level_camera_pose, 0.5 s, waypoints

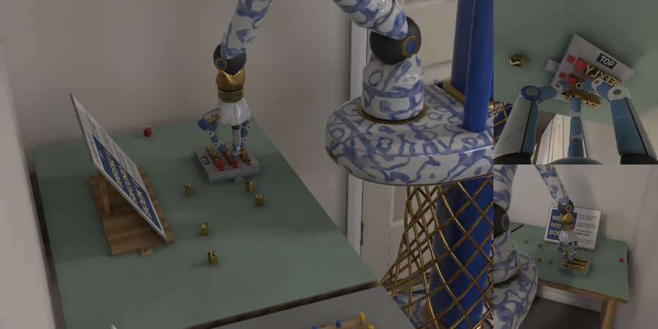R -78 925 1699, -4 99 14, -28 -14 95, 26, tips 0 -21 147, 18 10 147, -18 11 147. Base. Camera 990, -2 50 87, 100 5 0
R480731675496599514472486595026t500500500i500500500m500500500 B500500500

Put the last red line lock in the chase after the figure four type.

R473731680497599511462488592030t500498500i502502500m498501500
